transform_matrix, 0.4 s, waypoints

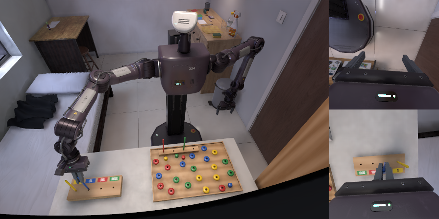R 607 -574 916, 31 -1 -95, -3 -100 0, 7. L 53 379 644, 0 0 -100, 0 100 0, 110. Base. Camera 976 -221 1697, -70 8 -71, 12 99 -1
right matrix: 0.951 -0.033 0.309 0.607 -0.031 -0.999 -0.013 -0.574 0.309 0.003 -0.951 0.916; gripper: 0.007
left matrix: -1.000 0.001 -0.003 0.053 0.001 1.000 -0.004 0.379 0.003 -0.004 -1.000 0.644; gripper: 0.110
base: 0.000 0.000 0.000

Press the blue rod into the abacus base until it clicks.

right matrix: 0.950 -0.036 0.311 0.607 -0.034 -0.999 -0.010 -0.573 0.311 -0.001 -0.950 0.907; gripper: 0.000
left matrix: -1.000 -0.001 -0.004 0.053 -0.001 1.000 -0.007 0.379 0.004 -0.007 -1.000 0.644
